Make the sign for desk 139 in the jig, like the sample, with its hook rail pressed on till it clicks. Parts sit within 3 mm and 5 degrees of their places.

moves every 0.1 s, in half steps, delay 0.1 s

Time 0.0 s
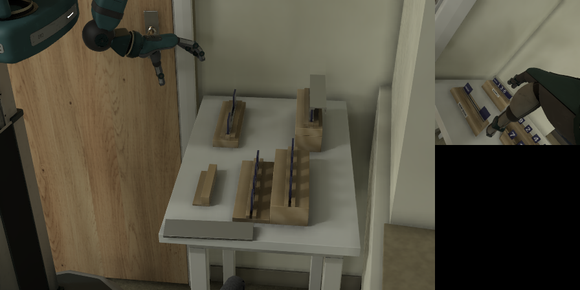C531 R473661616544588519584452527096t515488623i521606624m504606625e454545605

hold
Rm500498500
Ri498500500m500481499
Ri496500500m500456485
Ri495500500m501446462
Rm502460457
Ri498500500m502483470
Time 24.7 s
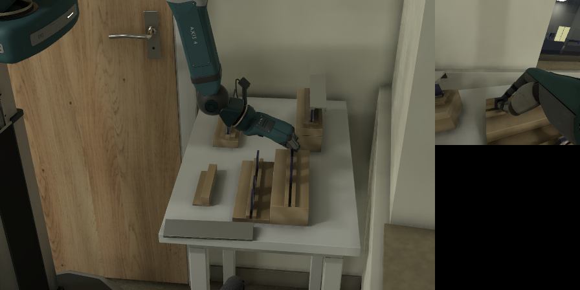C531 R540695573547579540575489435000t515534625i516553626m506543574e467574571

R500496500t501507497i501492497m500500498
R500486500t501510496i501489496m500500497
R500474500m500500497
R497458499m500500497
R494446508501498502500m500500497
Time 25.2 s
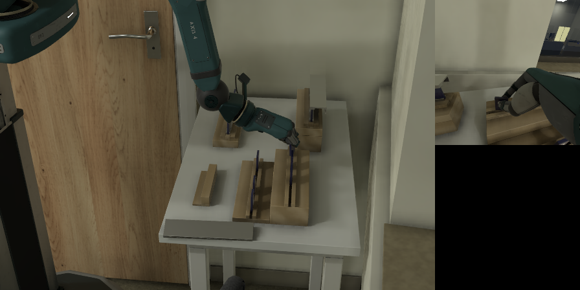C531 R540692574547579540575489435000t515536624i517551625m506543571e466572571

R481448533499494511500m500500497
R465458561500488519500
R453474582500484525500m500500497
R447492590498482528500
R446502595497480524500t502509498m500500497
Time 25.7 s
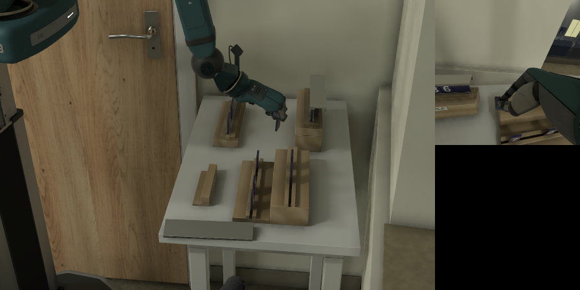C531 R531680587531584544581500442000t515536623i517551625m506544566e463555577

R445504597497478516500
R441508598498478507500
R441510598499478498500t501509497m500501498
R440516597501478491500
R443518592501478485500
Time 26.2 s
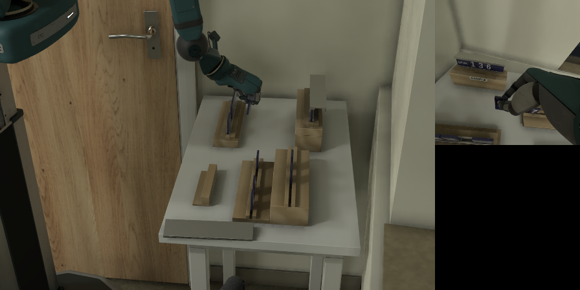C531 R516682611516587546591505459000t516536624i517551625m506544563e460551591

R449516579503480482500
R457514564503484484500
R472510544503490489500
R482506529502494493500
R490504516
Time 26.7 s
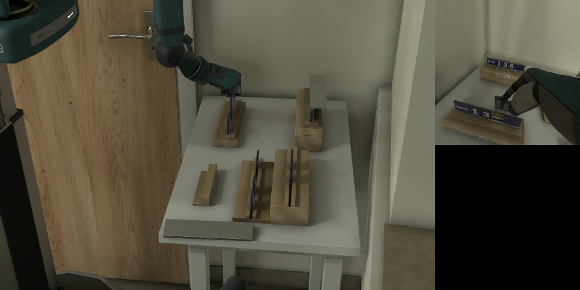C531 R505686628520584550596494473000t516536624i517551625m506545563e460557603

R495502506502498499500
hold
R500500500
hold
hold
